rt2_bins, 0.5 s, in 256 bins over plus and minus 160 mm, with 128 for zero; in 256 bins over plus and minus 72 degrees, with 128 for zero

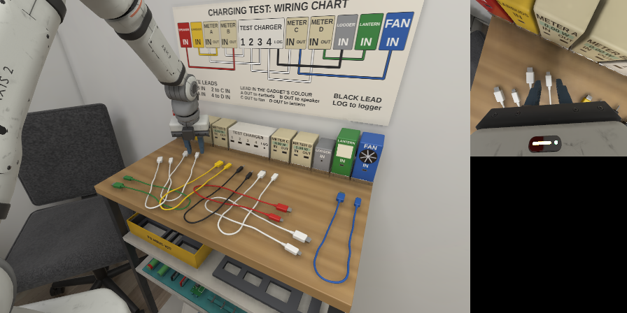R 605 -263 30, 25 -6 -97, -24 -97 0, 30. Base. Camera -108 -260 398, 85 -16 -50, -21 -98 -5

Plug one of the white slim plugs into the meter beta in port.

0 128 128 122 128 128 128 185 128 128 128
